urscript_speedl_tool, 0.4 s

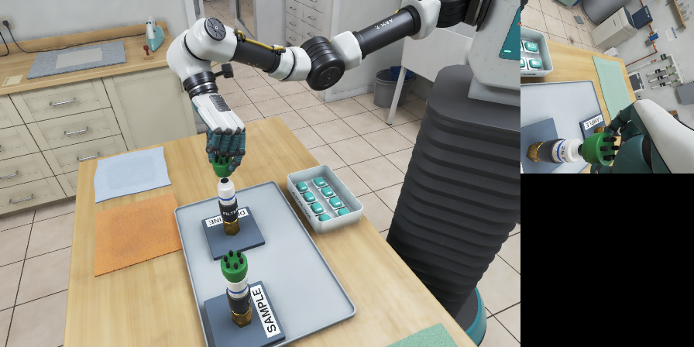R -98 417 550, -20 94 -27, 80 -1 -59, 24, tips 15 20 124, 15 72 125, 6 45 63, -10 42 56, -22 41 51. Base. Camera 656, -3 64 77, 100 5 0

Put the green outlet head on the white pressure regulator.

speedl(in_tool([-0.001, 0.000, 0.005, 0.00, 0.00, 0.00]), a=5)
rq_move(232)
set_thumb([0.000, 0.000, 0.000])
set_index([0.000, 0.000, 0.000])
set_middle([0.000, 0.000, 0.000])
set_ring([0.000, 0.000, 0.000])
set_little([0.000, 0.000, 0.000])
set_base([0.000, 0.000, 0.000])
